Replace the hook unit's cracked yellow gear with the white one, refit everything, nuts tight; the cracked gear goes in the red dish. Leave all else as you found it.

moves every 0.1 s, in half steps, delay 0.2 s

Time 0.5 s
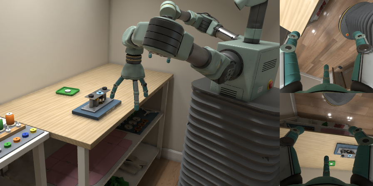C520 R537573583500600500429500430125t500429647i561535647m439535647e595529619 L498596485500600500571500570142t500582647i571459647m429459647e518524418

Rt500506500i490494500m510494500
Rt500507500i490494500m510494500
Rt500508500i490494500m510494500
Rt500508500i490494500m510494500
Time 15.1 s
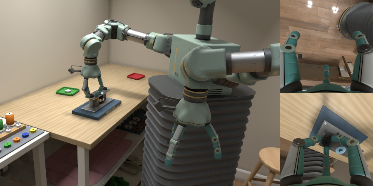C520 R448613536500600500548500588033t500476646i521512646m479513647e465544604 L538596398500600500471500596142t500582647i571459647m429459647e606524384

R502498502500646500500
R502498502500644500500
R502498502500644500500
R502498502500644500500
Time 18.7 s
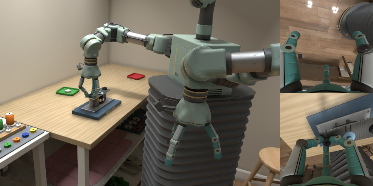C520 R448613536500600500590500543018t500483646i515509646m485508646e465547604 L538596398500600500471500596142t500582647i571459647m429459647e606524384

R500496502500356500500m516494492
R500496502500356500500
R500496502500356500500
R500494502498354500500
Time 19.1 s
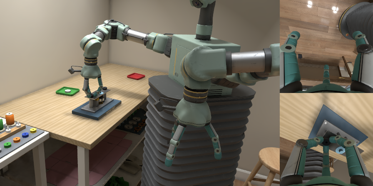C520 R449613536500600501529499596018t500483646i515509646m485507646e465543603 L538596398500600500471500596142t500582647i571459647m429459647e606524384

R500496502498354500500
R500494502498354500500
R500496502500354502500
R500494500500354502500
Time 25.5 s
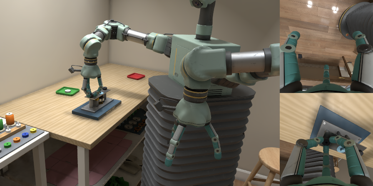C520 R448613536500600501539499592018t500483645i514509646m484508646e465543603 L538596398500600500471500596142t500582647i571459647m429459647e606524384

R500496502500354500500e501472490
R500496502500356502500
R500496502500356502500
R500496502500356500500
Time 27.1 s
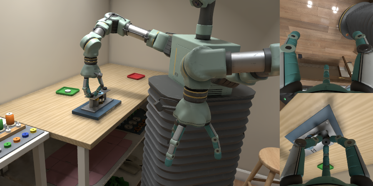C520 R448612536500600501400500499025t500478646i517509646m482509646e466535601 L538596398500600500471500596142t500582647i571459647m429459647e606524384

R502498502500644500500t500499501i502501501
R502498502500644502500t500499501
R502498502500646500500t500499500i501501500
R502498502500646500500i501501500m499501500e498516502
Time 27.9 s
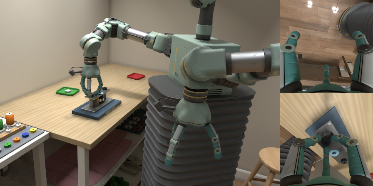C520 R448613536501600500509500600032t500476646i521512646m479512646e466541603 L538596398500600500471500596142t500582647i571459647m429459647e606524384

R502498502500646500500
R502498502500646500500
R502498500500646500500
R502498500500644500500
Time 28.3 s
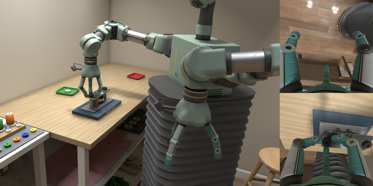C520 R448613536500600500580500560032t500476646i521512646m479512646e465545604 L538596398500600500471500596142t500582647i571459647m429459647e606524384

R502498500500644500500
R502498502500644500500
R502498502500644500500
R502498502500644500500
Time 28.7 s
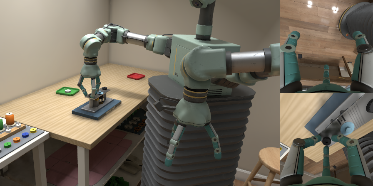C520 R448613536500600500598500481032t500476646i521512646m479512646e465549604 L538596398500600500471500596142t500582647i571459647m429459647e606524384

R502498502500646500500
R502498502500646500500
R502498502500646502500
R502498502500644500500e499528496
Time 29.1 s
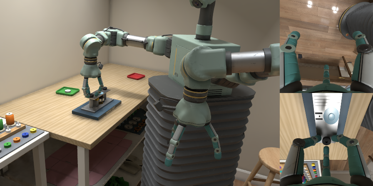C520 R448613536500600500552500414032t500476646i521512646m479512646e465554604 L538596398500600500471500596142t500582647i571459647m429459647e606524384

R502498502500622500500t500508500i493496500m507496500
R502498502500586500500t500511500i490494500m510494500
R502500502500546500500t500511500i490494500m510494500
Rt500500499i499499499m501500499
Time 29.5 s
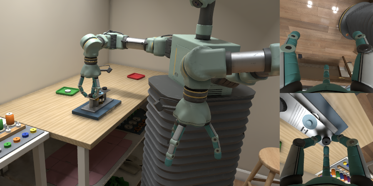C520 R448612536500600500473500404030t500477646i520512647m479512646e465559604 L538595398500600500471500596142t500582647i571459647m429459647e606524384

Rt500504497i493496495m505497496
Rt500509494i487493491m512493492
Rm512493493
hold
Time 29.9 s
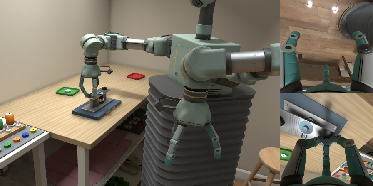C520 R448613536500600500454500411021t500482647i516509647m484509647e465560604 L538596398500600500471500596142t500582647i571459647m429459647e606524384

R502496502500492502500t500507497i491495496m508495496
R502496502500454500500
R502496502500410500500
R502496502500374500500i492493495
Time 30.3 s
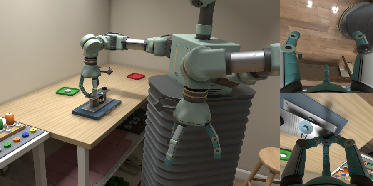C520 R448613536500600500456500410019t500483646i515509646m485509646e465560604 L538596398500600500471500596142t500582647i571459647m429459647e606524384

R502496502500360500500
R502496502500356500500
R502496502500356500500t500508496i490492494m510495494
R500496502500354500500t500509495i489491493m512494493
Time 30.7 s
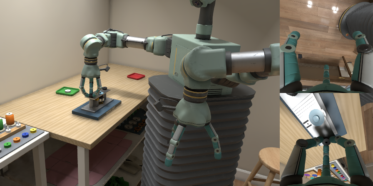C520 R448613536500600500523500403019t500483646i515509646m484508646e465557604 L538596398500600500471500596142t500582647i571459647m429459647e606524384

R500496502498354500500t500511495i487490492m514493492
R500496502498354500500m513493493
R500496502500356500500t500510495
R500496502500356500500
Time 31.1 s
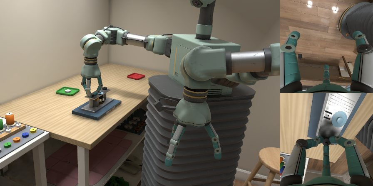C520 R448613536500600500588500452018t500483645i515509646m485508645e465552604 L538596398500600500471500596142t500582647i571459647m429459647e606524384

R500496502500356500500
R500496502500354500500
R500496502498354502500
R500496502498354502500
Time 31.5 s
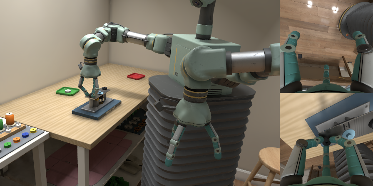C520 R448613536501600500594499533018t500483645i515510646m485509645e465547604 L538596398500600500471500596142t500582647i571459647m429459647e606524384

R500496502498354500500
R500496502500354500500i488489492
R500496502500356500500
R500496502500356502500
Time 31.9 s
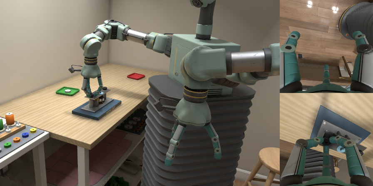C520 R448613536501600500538500592018t500483645i514510645m484508645e465543604 L538596398500600500471500596142t500582647i571459647m429459647e606524384

R500494502500356502500
R500496500500354500500i489489493
R500494500500354500500
R500496500500354500500
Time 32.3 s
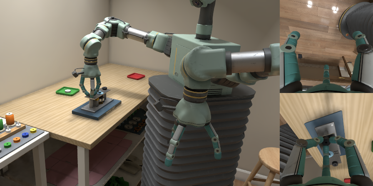C520 R448613536500600500458500591018t500482645i514509645m484508645e466540603 L538596398500600500471500596142t500582647i571459647m429459647e606524384

R502494500498354500500
R502496500500354500500
R502496500500362500500
R502496500500398500500
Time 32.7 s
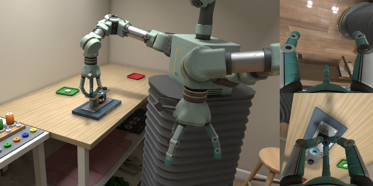C520 R448613536500600500404500529018t500482645i514509645m484508645e466537602 L538596398500600500471500596142t500582647i571459647m429459647e606524384

R502496502500440500500t500509496i492492495m510496495
R502496502500472500500t500503499i497497499m504498499
R502496502500494500500t500499500i501500500m499500500e501492494
R502496502500538500500t500498500i502501500m498501500
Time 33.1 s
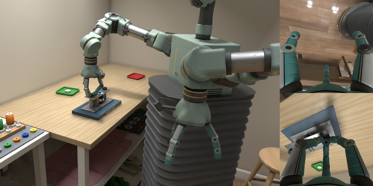C520 R448613536500600500404500474019t500482646i515508646m485508645e466534601 L538596398500600500471500596142t500582647i571459647m429459647e606524384

R502496502500588500500t500497500i503501500m497502500
R502498502500626500500
R502498502500642500500t500498500
R502498502500644500500i502501500m499501500
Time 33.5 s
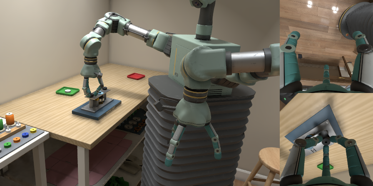C520 R448612536500600501400500499024t500479646i517510646m482509646e467534601 L538596398500600500471500596142t500582647i571459647m429459647e606524384

R502498502500644502500t500498500i502502500m498502500
R502498502500644502500i502502500
R502498502500646502500
R502498502500646500500i502501501m499501501
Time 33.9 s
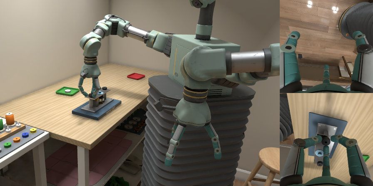C520 R448612536500600501432500573029t500477646i519511646m480511646e466537602 L538596398500600500471500596142t500582647i571459647m429459647e606524384

R502498502500646500500t500499501
R502500502500644500500
R502498502500644502500
R502498502500644502500
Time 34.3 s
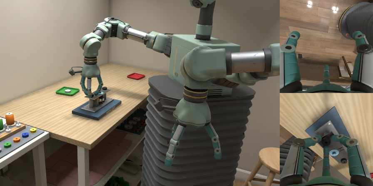C520 R448612536501600501509499600032t500476646i521512647m479512647e466540603 L538596398500600500471500596142t500582647i571459647m429459647e606524384

R502498502500646500500
R502498502498646500500
R502498502500646500500
R502498502500644500500e498522502
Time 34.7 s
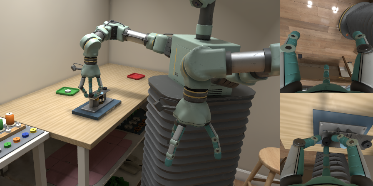C520 R448612536500600500580499560033t500475647i521512647m479512647e465544604 L538596398500600500471500596142t500582647i571459647m429459647e606524384

R502498502500644500500
R502498502500644500500
R502498500500646502500
R502498502500646500500
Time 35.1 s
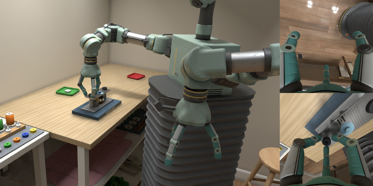C520 R448612536500600500598499481033t500475647i521512647m479512647e465548604 L538596398500600500471500596142t500582647i571459647m429459647e606524384

R502498502500646500500
R502498502500644500500
R502498502500644500500
R502498502500644500500
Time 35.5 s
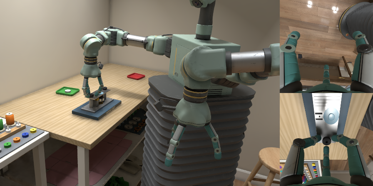C520 R448612536500600500551500414033t500475647i521512647m479512647e465553605 L538596398500600500471500596142t500582647i571459647m429459647e606524384

R502498502500638500500t500505500i496497500m504498500
R502498502500606500500t500513500i489494500m511494500e499520496
R502498500500566500500t500513500i489494500m511494500
R502498502500530500500t500503498i496498498m504498498
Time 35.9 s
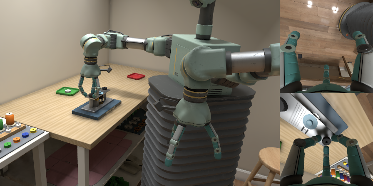C520 R448612536500600500472500404029t500478647i520511647m480511647e465558604 L538596398500600500471500596142t500582647i571459647m429459647e606524384

Rt500505496i492496494m506496495
Rt500509494i487493491m510493492
Rt500510495i486492492m512492493
hold
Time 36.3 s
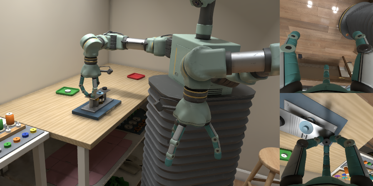C520 R448613536500600500454500411020t500482647i516509647m485509646e465560604 L538596398500600500471500596142t500582647i571459647m429459647e606524384

hold
hold
hold
R500494500
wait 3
R502494500500456502500
R502494500500414502500
R502494502500378500500t500511495m511492494
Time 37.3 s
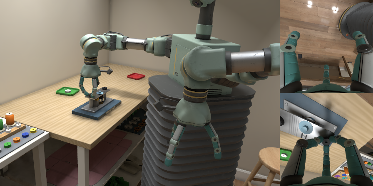C520 R448613536500600500454500411019t500482646i516509646m486509646e465560604 L538596398500600500471500596142t500582647i571459647m429459647e606524384

R500494502500368500500t500512494i486491492m512492493
R500494502500366500500m513492493
R500494502498366500500i486490492
R500494502498366500500t500512494m513492492
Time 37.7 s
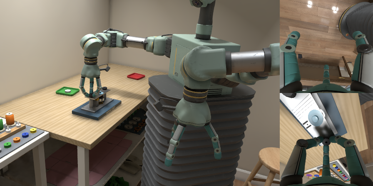C520 R448613536500600500519500402018t500483646i515509646m485508646e465556604 L538596398500600500471500596142t500582647i571459647m429459647e606524384

R500494502500366500500
R500494502500366500500
R500494502500366500500
R500494502500364500500i485489491
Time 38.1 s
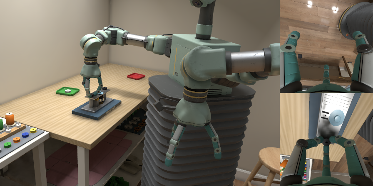C520 R448613536500600500582500443018t500483646i515509646m485508646e465552604 L538596398500600500471500596142t500582647i571459647m429459647e606524384

R500494502500364502500
R500494502498364502500
R500494502498366500500
R500494502500366500500
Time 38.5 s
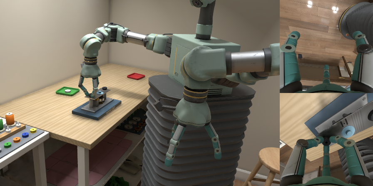C520 R448613536500600500599500517018t500483646i515510646m485509646e465548604 L538596398500600500471500596142t500582647i571459647m429459647e606524384

R500494500500366500500
R500494500500364502500i487488492m515491492
R500494500500364500500
R500494500500364500500
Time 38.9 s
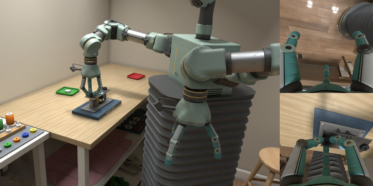C520 R448613536501600500558499581018t500483646i515510646m484508646e465544603 L538596398500600500471500596142t500582647i571459647m429459647e606524384

R500494500500366500500
R500494502498366500500
R500494502498366500500
R502496502498364500500
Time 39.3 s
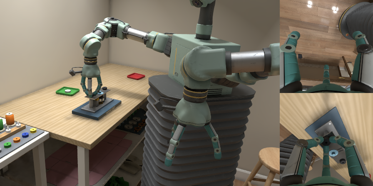C520 R448612536500600501484499599018t500483646i515509646m484508646e466540602 L538596398500600500471500596142t500582647i571459647m429459647e606524384

R502500502500364500500
R502500502500364500500
R502500502500366500500e503478492
R502498502500366500500m513492492
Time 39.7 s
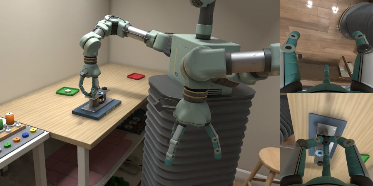C520 R448612536500600500419500559018t500482646i516508646m486508646e466537602 L538596398500600500471500596142t500582647i571459647m429459647e606524384

R502498502500372500500
R502498502500402500500
R502494502500440500500i486490491m512491493
R502486502500474500500
